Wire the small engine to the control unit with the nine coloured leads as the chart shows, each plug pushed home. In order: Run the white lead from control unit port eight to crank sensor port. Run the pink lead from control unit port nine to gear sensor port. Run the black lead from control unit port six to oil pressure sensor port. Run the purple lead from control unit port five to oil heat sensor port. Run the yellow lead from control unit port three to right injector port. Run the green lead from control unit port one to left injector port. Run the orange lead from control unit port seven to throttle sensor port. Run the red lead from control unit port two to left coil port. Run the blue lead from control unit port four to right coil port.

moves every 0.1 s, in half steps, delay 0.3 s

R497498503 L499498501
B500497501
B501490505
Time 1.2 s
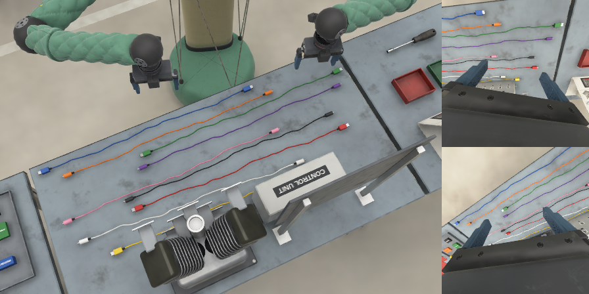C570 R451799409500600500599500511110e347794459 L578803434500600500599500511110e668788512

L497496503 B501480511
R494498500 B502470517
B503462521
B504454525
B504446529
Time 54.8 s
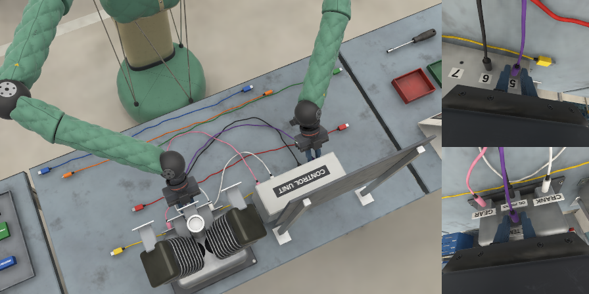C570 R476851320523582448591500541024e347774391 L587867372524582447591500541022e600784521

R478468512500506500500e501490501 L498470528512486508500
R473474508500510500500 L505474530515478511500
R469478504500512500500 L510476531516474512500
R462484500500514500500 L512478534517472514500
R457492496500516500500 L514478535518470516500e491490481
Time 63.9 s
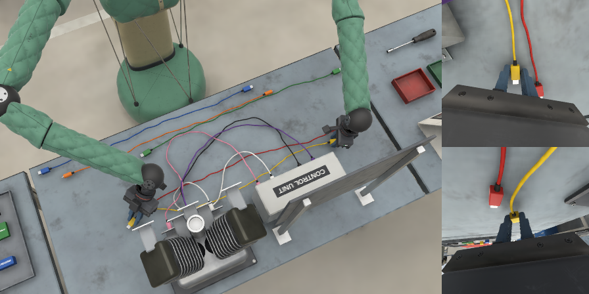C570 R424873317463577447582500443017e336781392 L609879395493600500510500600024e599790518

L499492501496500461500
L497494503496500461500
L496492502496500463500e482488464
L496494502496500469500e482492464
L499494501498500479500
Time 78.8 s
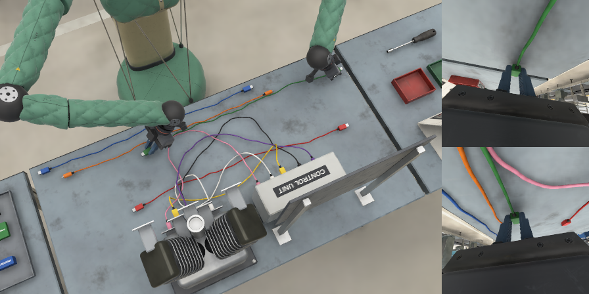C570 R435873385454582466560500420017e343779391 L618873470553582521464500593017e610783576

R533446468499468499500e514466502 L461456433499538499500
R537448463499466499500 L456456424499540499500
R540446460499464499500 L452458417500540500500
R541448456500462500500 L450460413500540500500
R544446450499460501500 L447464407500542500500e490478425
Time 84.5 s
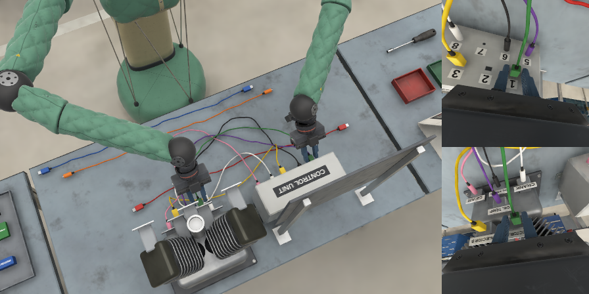C570 R484834326522585452591500541027e353763393 L581853369524582448591500542027e597771517

R484466520500504500500 L488468522500498500504
R473464526499508499500 L485466530500494500500
R458468527499512499500e485486505 L481472535499490499500e499490501
R446476526500516500500 L479478538497486497500e499490501
R433486528500522500500 L479486543497480497500e499496499
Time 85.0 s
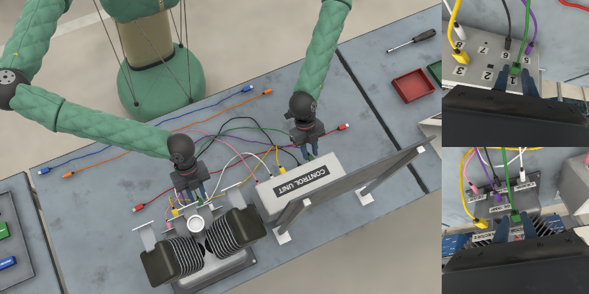C570 R482828330521585451592500539027e349760394 L579848373525582448590500543030e598769521

R422496528500526500500 L478492547499476499500e499498499
R413504528500530500500 L476494549497474497500e498500496
R403510530499532501500 L474498555497472497500e498500496
R399516532499534501500 L472504559497468497500e495502487
R391524532499538501500 L471506563497466497500e494506483
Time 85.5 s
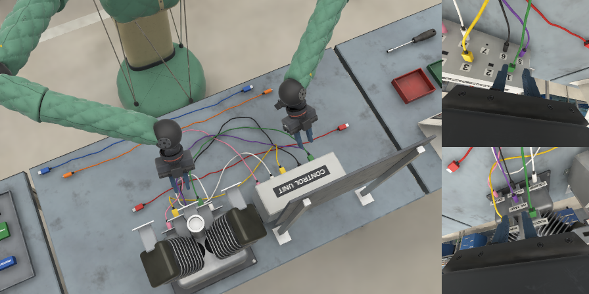C570 R464826336511584447598499519027e337756397 L574845384536580451581500559031e599766525

R386532531500540500500 L468508563497464494500e494506480
R388534529500540500500 L470512565497462494500e492506476
R388538529499542501500 L470514568497460494500e491508472
R389540531499542501500 L471518569497460494500e488510466
R391542529499542501500 L470520570498460496500e486514462
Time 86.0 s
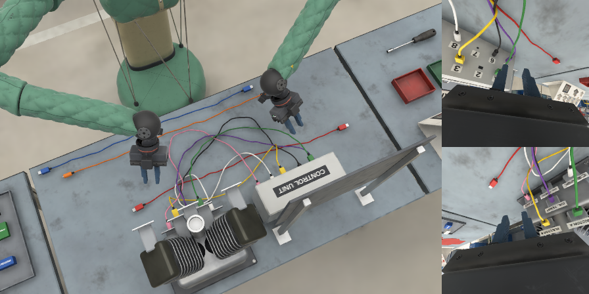C570 R440832343495584446600499491027e320757401 L568847398550577460563500578031e599765525

R391544529499540501500 L470522570500460494500e487512464
R392544528500540503500 L471522569500460494500
R391548529501542501500 L471524569500460494500
R395548528500540500500 L471524566500462494500e487522464
R398548528499538501500 L473528567500462494500e487524464
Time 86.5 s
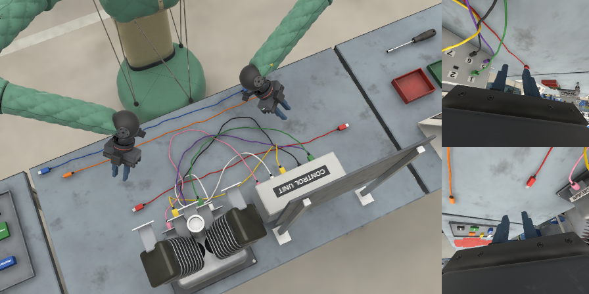C570 R409844351474583451588500452027e305764406 L559853417565573481528500596031e597767520

R398548528500538503500 L474526566500462494500e489524468
R403546527500538503500e465526517 L477526563501464496500
R412546524499534501500 L479528557503468497500
R417542524499532501500 L482526554501470496500
R426540521501528501500 L485528551500474497500
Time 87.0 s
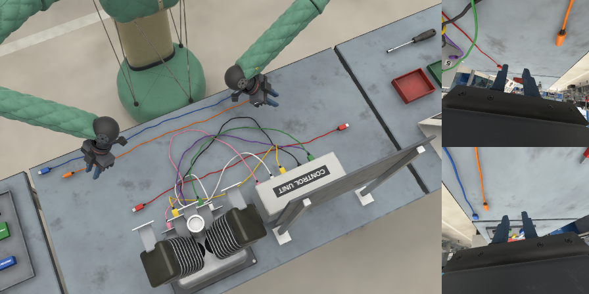C570 R385856356459583461569500428027e290772413 L553859432571570500499501600031e595772515

R434534518501526501500 L486526547501476499500
R450526513499520501500 L492524541501480499500
R459522511499516501500 L494522536500484500500
R476514508500510500500 L498518526500490500500e497512492
R487506505 L499510516e497506492
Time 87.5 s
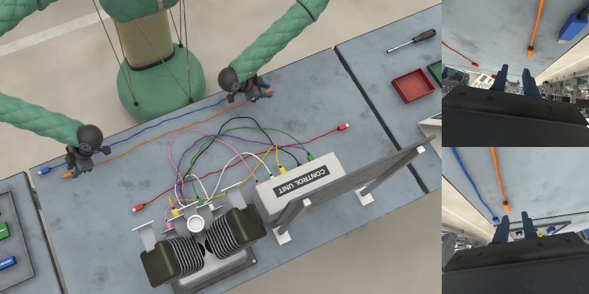C570 R365867361450582473548500412027e281778419 L548866444571568519475500597031e596780513

hold
hold
hold
hold
hold
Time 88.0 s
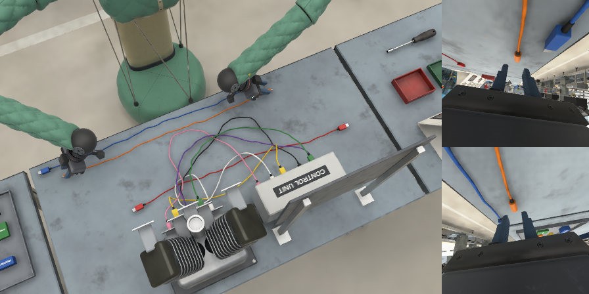C570 R360871362449582476542500409027e279780420 L547870448570568523469500595031e596781513

hold
R503496503 L502498504
R504496504 L504500504
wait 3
R500508503499502501500 L500510503499494501497
R500520506499504501500e523502481 L503524503499490501497
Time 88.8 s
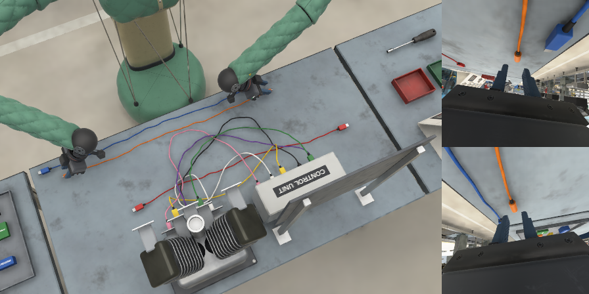C570 R361870362449582476543500409027e279780420 L548870448570568523469500595031e596782513

R500530506e523504481 L503532503500492500500
R500528503500502500500 L501532501500496500500
R500520503 L500522503
R500506503
hold
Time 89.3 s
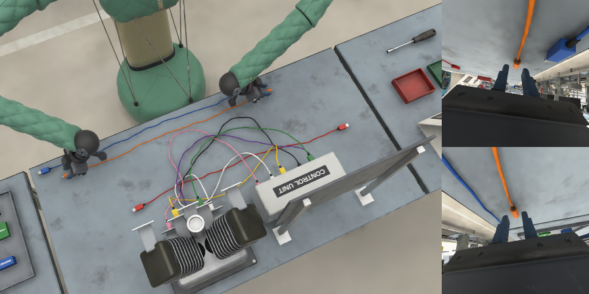C570 R361876362447582477541500409027e281781418 L548876448568568526464500593028e596786512

hold
R501496501500500500473 L500498503500500500472
R501496501 L501500501
hold
hold
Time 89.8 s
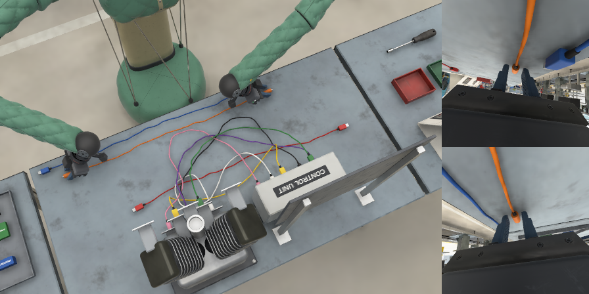C570 R360878362448582477540500409027e281781418 L548877449568568526464500593020e596786512

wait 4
R506482503500494500500 L497486500499506501500
R511468502500490500500 L496472496499510501500
R526454502500484500500 L497460489500516500500
R541450497500480500500 L499456480500518500500e493468490
R558444491500474500500 L503452467500524500500
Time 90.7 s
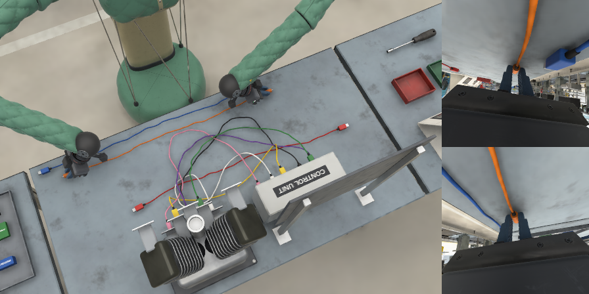C570 R362875362449582475544500410013e281780418 L548875448569569524468500595013e596785512

R572438485500472500500 L507450457500526500500
R581436483500468500500e551466469 L508450447500530500500
R590434480500466500500e560464465 L511448439499532499500
R595432477499464499500e561464467 L513452433499536499500
R598434477499462499500e560468468 L514454426497538500500
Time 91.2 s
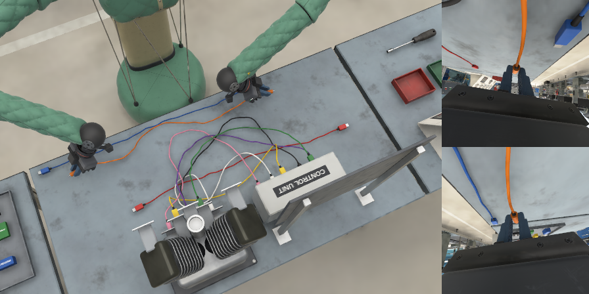C570 R374863360454582466560501420013e287774415 L548864440572568511485499599013e595776512

R601434477499460499500e564464470 L516458422499540501500
R602436475500458500500e564468470 L517460417500540500500e491474495
R602438475500458500500e564472472 L518470416500540500500e493482493
R602442475499460499500e563474474 L518474413499540501500e496488496
R605440475499458499500 L518480413499542501500e499494499
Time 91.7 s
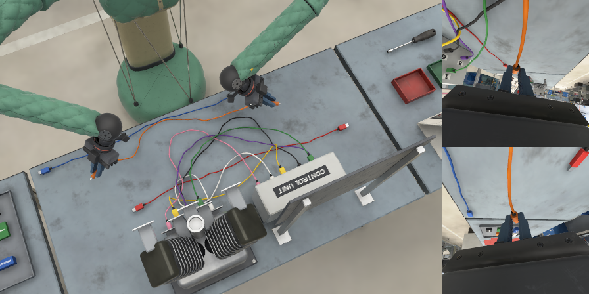C570 R399847353468582453583500445013e300764409 L552853421572568487518500598013e593767512

R605442475500458500500 L518486416499542501500e498502496
R605442472500458500500 L520498417499542501500e500510494
R605442472499460499500 L520506420499542501500e498518490
R607444471499460499500 L519516424499540501500e500518492
R602446470499460499500 L516524430499538501500e500524489
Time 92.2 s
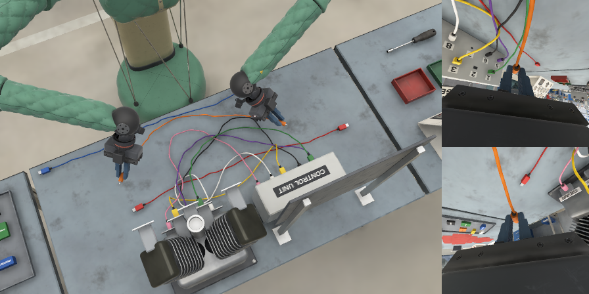C570 R426833346487582445598501478013e314756404 L556849398563569463551499586013e593764513

R598450468499462499500 L515530437499536501500e498530485
R597452467499464499500 L512536440499536501500e496534480
R589458469500466500500 L507542449499532501500e493536475
R582462467501470499500 L503544456499530501500e493536475
R568470468500474497500 L495542465500526500500e491534472
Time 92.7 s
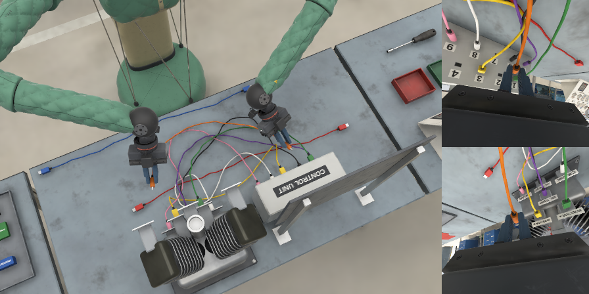C570 R453820338507582443599500513013e329752400 L561855379547569445577500564013e593768512

R554480468499476499500 L492536471500522500500e489534471
R534490469499480499500 L488528475500518500500e488524472
R519498474499486499500 L485520481499514501500
R505500483 L488510486
R501498493500498500500 L494502495
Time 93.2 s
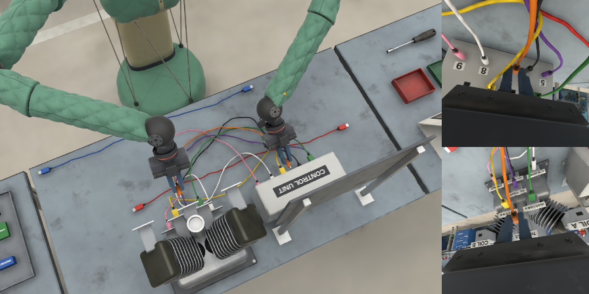C570 R472813328522582447592500539013e340752398 L561866368531569435590500543013e593774508

hold
hold
hold
hold
hold
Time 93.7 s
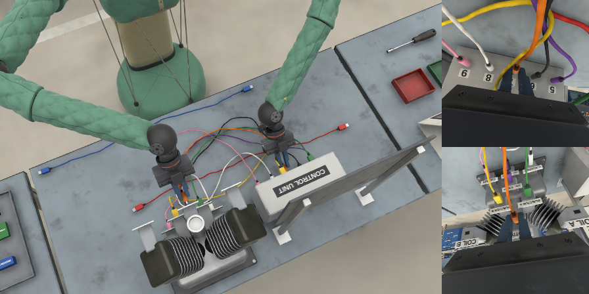C570 R474813326524582448591500541013e341753397 L560868366529569434592501540013e592775507

hold
R496498502 L497496500
hold
R496498502 L496496502
hold
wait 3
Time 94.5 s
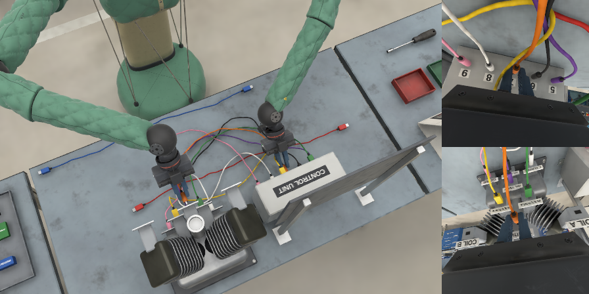C570 R473813326524582448591500541013e341753397 L559868365529569434592501540013e592775507

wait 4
R500496497 L503498494
R503496491 L505498488
R505496488 L505498486
R505496488 L505496486
R505496488 L507496487
R502496489 L505496488500500497500
R504496487 L505496486e484504474
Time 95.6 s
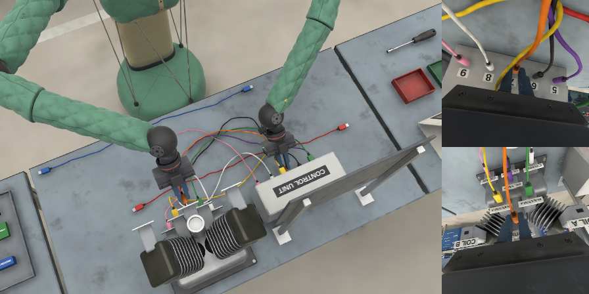C570 R474813323524582448591500541013e342754397 L561868363529569434592500540013e591775505

R505496483 L507496484499500499500
R506498481 L508496483
R507498484 L507498484
hold
L505498488
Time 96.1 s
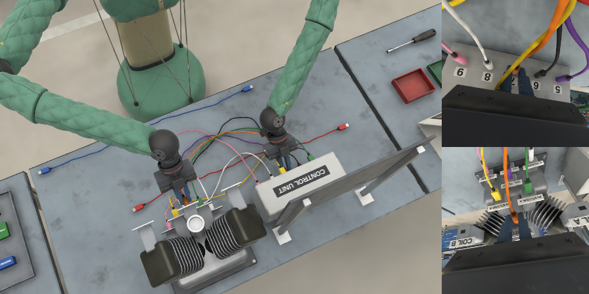C570 R475813321523583449591500541013e345755396 L562868360529570434592500540014e589775503

hold
hold
R500498494 L501498496
R497498500 L500498500
R497498503 L499498501
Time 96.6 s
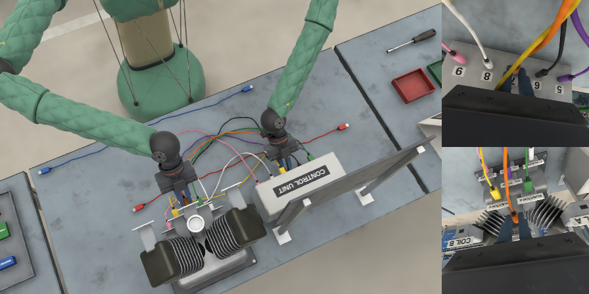C570 R475813321523583449591500541014e346755396 L562868360529570435592500540014e589775502

R496496504 L499498504
hold
hold
R497496503500500500514 L499498504500500500514
R497496503500500500509 L499498504500500500509
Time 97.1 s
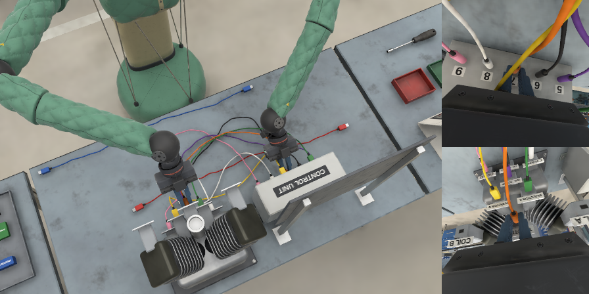C570 R475813321524582448591500541013e344754396 L562868360529569434592500540014e590775504

hold
hold
R496488507 L492494514
R493478516 L483494533e501502501
R485468522500504500512 L483484547500494500500e503496506
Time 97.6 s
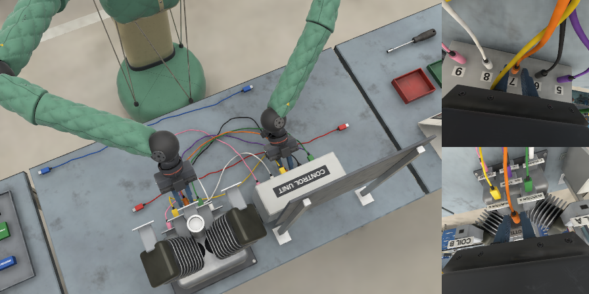C570 R475813321524582448591500542022e344754396 L562868360529569434592500540023e590775504

R477464525500508500500 L490468548503484500500
R470468524501512501500 L499452548504474501500
R461474521503518500500 L500444552504466501500
R454486520504522501500 L506442561504462501507e496474502
R450500516504526501500 L512442569504460504500e499468510
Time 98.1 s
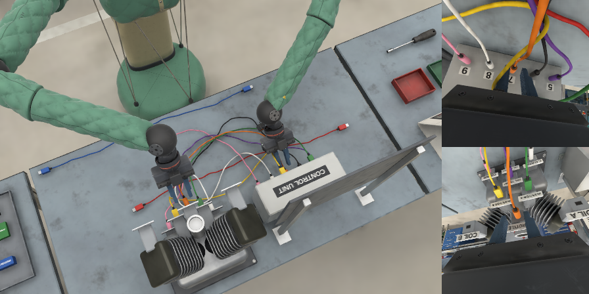C570 R471807325521582447593500537034e340751398 L559863370535570438587500549023e592772509

R450512516504530501500 L522446576504460504500
R447526516504534501500 L531454578504458504500
R447540513504536501500e504510496 L542466575504458504500
R449550510504536501500 L550480566504458504500
R451562509506538503500 L558492555504458504500e504502507
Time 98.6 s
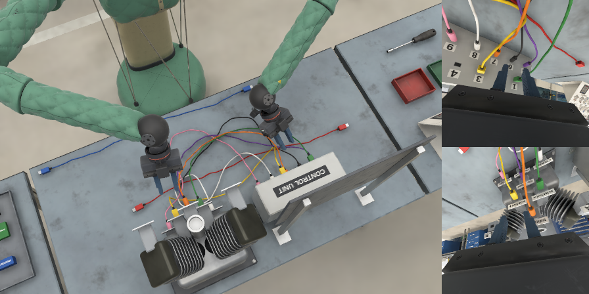C570 R460807329510584446599499517034e334749400 L563850386550573453568500573030e595764516

R452570510506540500500 L565502544504458504500e501508499
R454578509506540500500 L572512534503460506500e501516496
R454582509506540500500 L576522527503460506500e501524490
R458586507506540500500 L581528521502460504500e498528482
R461588507504538498500 L581534516502458504500e496534475
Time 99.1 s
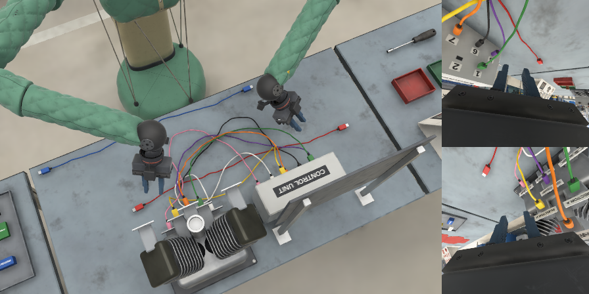C570 R447823331491586450598500483034e333753399 L577848400560576475538500593030e597764522

R465590505504538498500 L581540513502460504500e495540470
R469586504503536497500 L578538510500460506500e493538469
R472588504503534497500 L575542510500460506500e492540468
R477582504501532499500 L567536510499460504500e489538462
R482574502500528500500 L558534511500462503500e487538464
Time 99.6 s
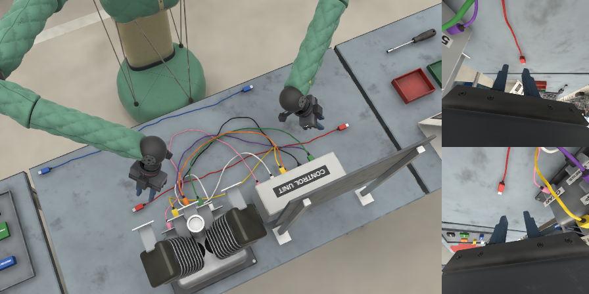C570 R438846332476588460587500450034e335763395 L598857404561579499503500600030e598771521

R482566502500524500500 L553530511499466501500e488534466
R479550502501520499500 L543526516499474501500
R473534502500516500500 L533518517499480501500
R476516502500510500500 L518512516500488500500
R483506503 L507504510
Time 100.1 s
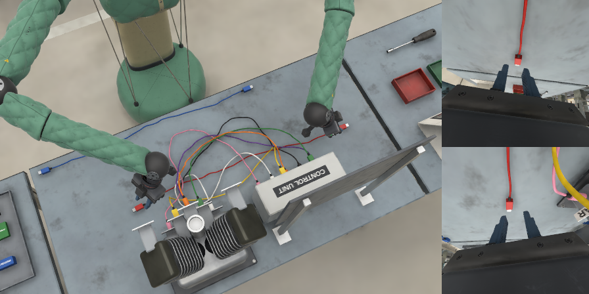C570 R433867332468589468571500430034e339772393 L615867407555582518470500595030e597777517

R493500502 L502498504
hold
hold
hold
R497496500
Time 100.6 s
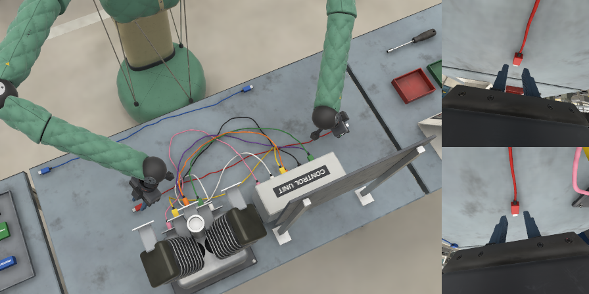C570 R429871332466589470567500425034e337774393 L619870409553582522463500593030e598779517

hold
hold
R497496500 L496494502
hold
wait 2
R493512499500504500500 L500510506500498500500
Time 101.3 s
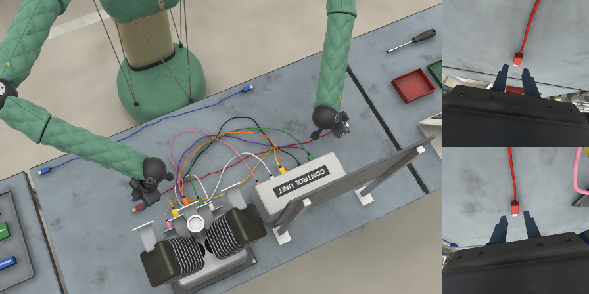C570 R429870332466589470567500426034e337774393 L619870409553582522463500593030e598779517

R490526496499506499500 L503524508499496499500
R491534495 L504534507
R496530499 L500532503
R497520503 L499518501
R497508503500500500500 L497506503
hold
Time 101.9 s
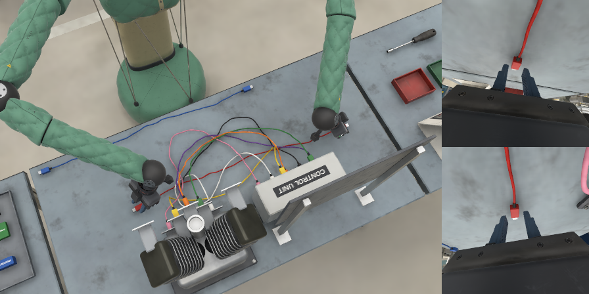C570 R428876331466589470565500424034e338777392 L619876410553582522461500592030e598783516

hold
R499496501500500500466 L499496501500500500470
hold
hold
R497498500
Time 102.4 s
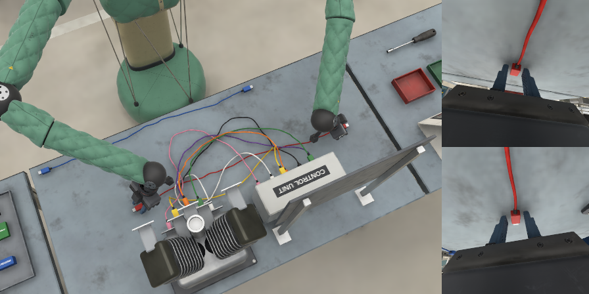C570 R428878331466589471565500424034e338778392 L619878410553582522461500592030e598783516

hold
hold
hold
hold
hold
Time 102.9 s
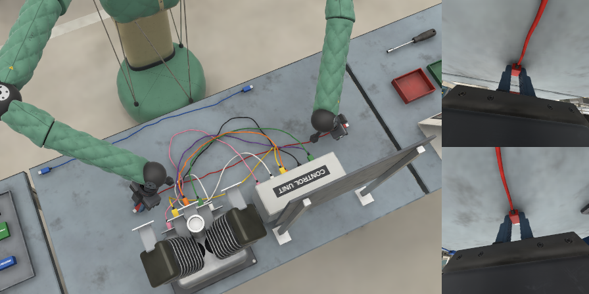C570 R428878331465589471565500424017e338778392 L619878410553582522461500592017e598783516

hold
R499500501
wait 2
R502486504500496500500 L494484500500504500500e491498483
R505470510500490500500 L489468500500510500500e494488489
R509452519500484500500 L477454501500518500500e497480497
R511438532501482499500 L465448503500524500500
R518428542501478499500 L453446500500530500500
R527420547500476500500e503462506 L447442495500534500500
